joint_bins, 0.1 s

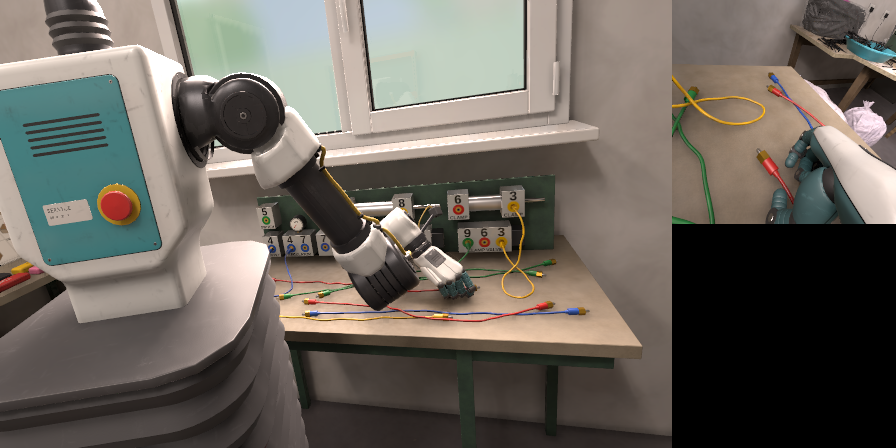R joints 5 29 81 -6 -108 153, 303 -554 -1, 15 -32 -93, -90 -43 0, 16, tips 17 25 107, 17 69 108, 7 44 74, -10 41 65, -21 39 59. Torso joints 335. Base. Camera -532 -271 478, 96 -1 -29, -6 -99 -14

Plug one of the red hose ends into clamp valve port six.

129 129 124 126 131 130 42 128 128 128 128 128 128 128 128 128 128 128 128 128 128 128 128 128 128 128
